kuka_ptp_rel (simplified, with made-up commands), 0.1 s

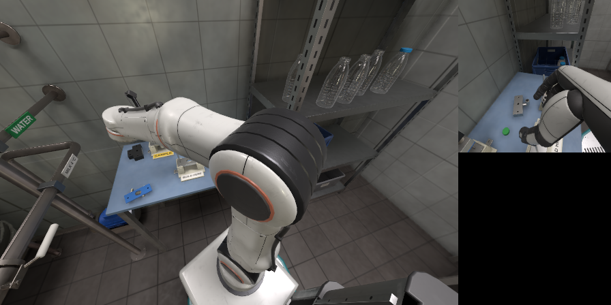R joints -13 -6 116 -79 87 130, 568 -95 1040, 58 -22 -78, -35 -94 0, 49, tips 21 18 177, 21 114 178, 9 62 105, -15 57 94, -30 55 84. Torso joints 391. Base. Camera 3 104 1461, 54 -46 -70, -65 -76 0

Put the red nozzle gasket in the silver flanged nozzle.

PTP_REL {A1 1.50, A2 -0.56, A3 -1.16, A4 0.88, A5 1.48, A6 -2.91}
GRIP(35.8)
SET_thumb({thumb_x 0.6, thumb_y 4.0, thumb_z -6.9})
SET_index({index_x 1.0, index_y -4.2, index_z -7.1})
